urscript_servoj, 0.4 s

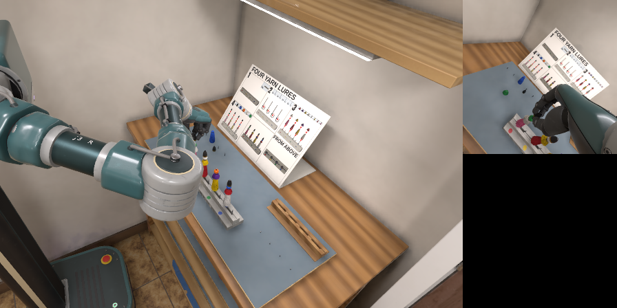R joints 81 43 -93 121 45 -66 64, 503 -21 174, 3 1 -100, 92 39 3, 4, tips 14 36 124, 23 53 125, 6 56 126, -10 43 56, -22 42 51. Torso joints 738. Camera 239 -706 750, 39 65 -66, 89 -44 10
servoj([1.4071, 0.7482, -1.6186, 2.1039, 0.7800, -1.1498, 1.1161])
rq_move(245)
set_thumb([0.014, 0.036, 0.124])
set_index([0.023, 0.053, 0.125])
set_middle([0.006, 0.056, 0.126])
set_ring([-0.010, 0.043, 0.056])
set_little([-0.022, 0.042, 0.051])
set_torso([0.738])

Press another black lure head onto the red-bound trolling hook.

servoj([1.4137, 0.7240, -1.6256, 2.0783, 0.8121, -1.1717, 1.0972])
rq_move(255)
set_thumb([0.015, 0.051, 0.119])
set_index([0.022, 0.047, 0.123])
set_middle([0.005, 0.047, 0.121])
set_little([-0.021, 0.042, 0.051])
